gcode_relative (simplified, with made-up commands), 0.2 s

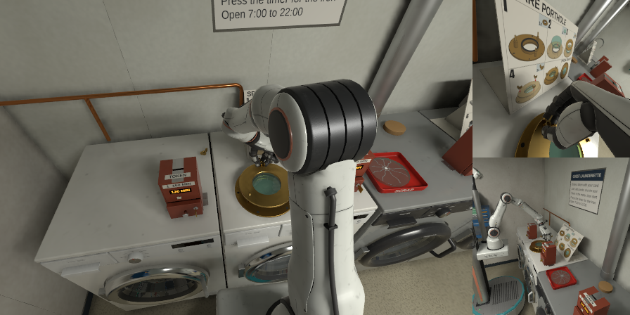R 628 -20 924, 1 2 -100, 37 -93 -1, 9, tips 21 47 177, 34 77 178, 9 77 177, -15 61 80, -31 59 72. Base. Head -6 46. Camera 22 149 1587, 69 -7 -72, -10 -99 0

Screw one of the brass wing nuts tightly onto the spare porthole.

G91 G1 X0.0 Y0.3 Z-0.4 A0.0 B0.0 C-5.2 S0.0
